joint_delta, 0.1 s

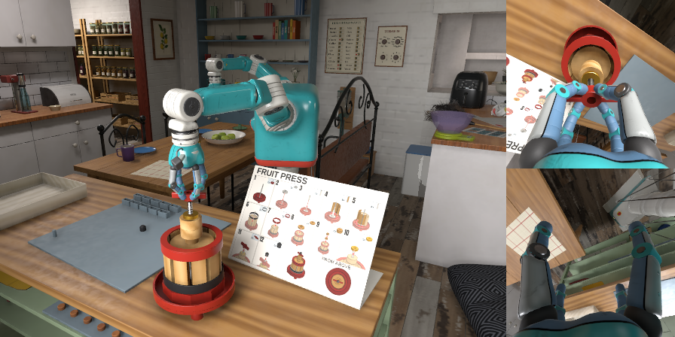R joints 103 78 -82 114 -67 90 147, 394 -280 319, 0 0 -100, 0 100 0, 126, tips 0 -73 123, 72 0 123, 0 72 123, -72 0 123. L joints 59 116 -81 51 -60 90 0, 187 810 291, 0 -3 -100, 63 78 -2, 22, tips 0 16 122, 15 0 122, 0 -20 123, -22 0 123. Torso joints 514. Base. Camera -94 1620 632, 15 -94 -31, -99 -15 0

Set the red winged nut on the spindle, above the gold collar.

L491497484504515480497485t500487493i482496490m500524487r523498488 B500500500
